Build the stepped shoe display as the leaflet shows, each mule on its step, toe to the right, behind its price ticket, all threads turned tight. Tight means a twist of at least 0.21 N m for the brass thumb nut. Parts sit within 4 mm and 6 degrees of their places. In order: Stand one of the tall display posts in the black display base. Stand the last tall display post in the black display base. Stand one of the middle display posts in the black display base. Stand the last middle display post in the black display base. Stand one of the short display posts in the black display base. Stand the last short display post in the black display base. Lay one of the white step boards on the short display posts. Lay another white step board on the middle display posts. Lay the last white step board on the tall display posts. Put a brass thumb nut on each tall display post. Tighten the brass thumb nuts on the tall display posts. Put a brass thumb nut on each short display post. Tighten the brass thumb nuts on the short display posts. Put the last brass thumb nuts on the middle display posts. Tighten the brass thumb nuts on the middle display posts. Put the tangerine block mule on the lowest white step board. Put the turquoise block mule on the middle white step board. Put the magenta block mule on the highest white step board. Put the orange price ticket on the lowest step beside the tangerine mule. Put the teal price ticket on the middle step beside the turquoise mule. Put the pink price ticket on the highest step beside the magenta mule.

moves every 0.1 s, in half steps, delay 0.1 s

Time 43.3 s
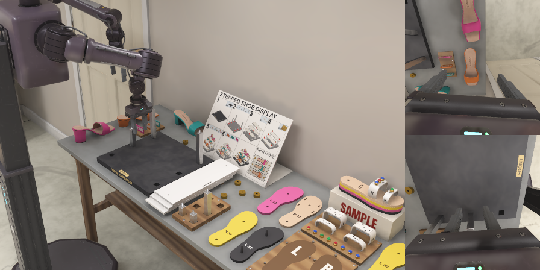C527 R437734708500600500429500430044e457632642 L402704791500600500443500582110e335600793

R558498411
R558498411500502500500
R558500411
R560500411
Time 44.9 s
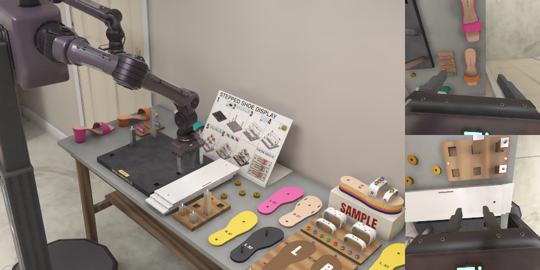C527 R493734629500600500428500430044e450619588 L402704791500600500443500582110e335600793

R556498414
R555498416e507504516
R547496427e513504521
R536496447e512504522
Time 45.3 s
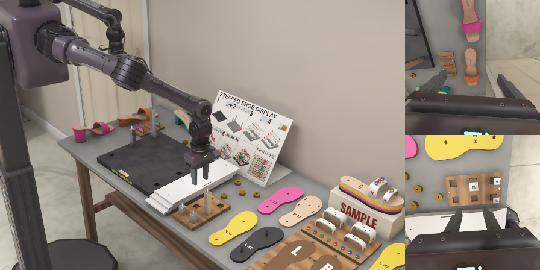C527 R506734610500600500428500430044e450619587 L402703791500600500443500582110e335600793

R520496467
R506496487
hold
hold
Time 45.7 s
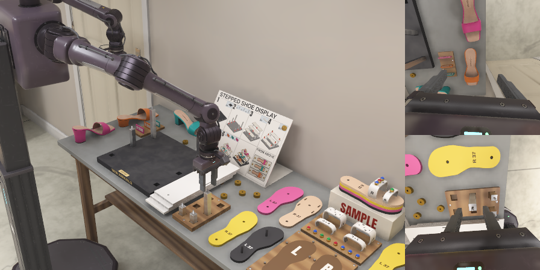C527 R512734602500600500428500430044e452620590 L402704791500600500443500582110e335600793

hold
hold
hold
R495498503
hold
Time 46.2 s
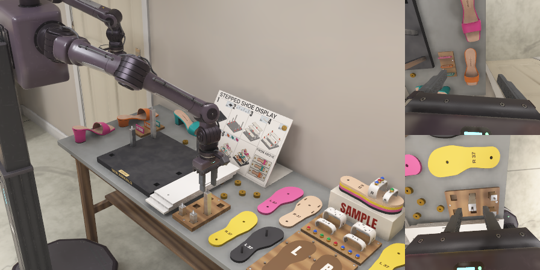C527 R512734602500600500428500430044e452620590 L402704791500600500443500582110e335600793

hold
hold
R496516501
R496536501500502500500
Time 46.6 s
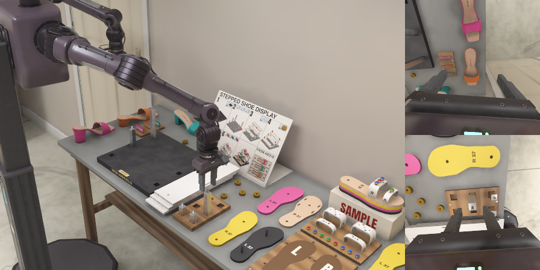C527 R512734602500600500428500430044e451620590 L402704791500600500443500582110e335600793

R496550501
R498554502
R498546502500500498500
R498532502
